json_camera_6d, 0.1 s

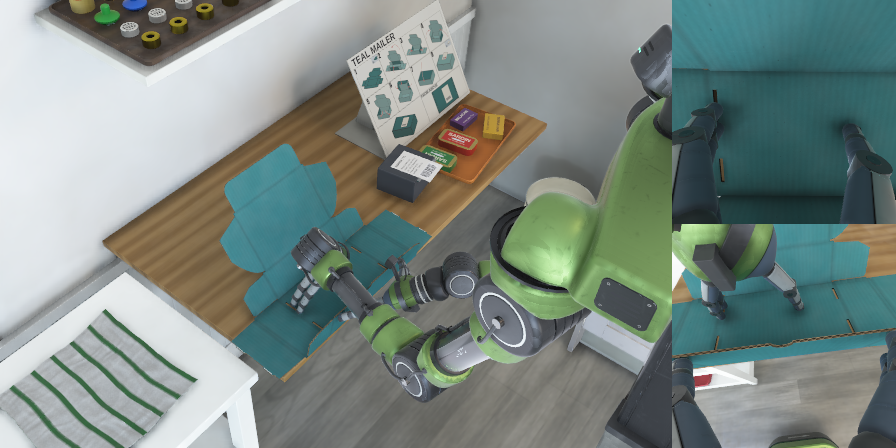R 77 149 1655, -58 4 82, 69 -51 51, 126, tips 0 -102 128, 12 102 129, -12 102 129. L -34 148 1716, -19 57 80, 71 -48 51, 126, tips 0 76 145, 12 -74 147, -12 -75 146. Base. Camera 2221, 0 -70 -71
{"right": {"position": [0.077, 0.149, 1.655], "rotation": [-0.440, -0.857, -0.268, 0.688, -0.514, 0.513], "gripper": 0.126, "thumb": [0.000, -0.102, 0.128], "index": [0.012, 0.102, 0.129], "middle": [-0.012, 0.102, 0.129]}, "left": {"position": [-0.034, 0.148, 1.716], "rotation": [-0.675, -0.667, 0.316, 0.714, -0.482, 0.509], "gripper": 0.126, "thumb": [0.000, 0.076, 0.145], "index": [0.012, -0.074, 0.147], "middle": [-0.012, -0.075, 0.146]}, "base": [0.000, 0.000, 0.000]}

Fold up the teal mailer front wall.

{"right": {"position": [0.107, 0.171, 1.652], "rotation": [-0.433, -0.867, -0.247, 0.706, -0.497, 0.505], "gripper": 0.126, "thumb": [0.000, -0.103, 0.126], "index": [0.012, 0.103, 0.128], "middle": [-0.012, 0.103, 0.128]}, "left": {"position": [-0.027, 0.150, 1.709], "rotation": [-0.681, -0.642, 0.353, 0.715, -0.477, 0.512], "gripper": 0.126, "thumb": [0.000, 0.075, 0.145], "index": [0.012, -0.074, 0.147], "middle": [-0.012, -0.068, 0.148]}, "base": [0.000, 0.000, 0.000]}
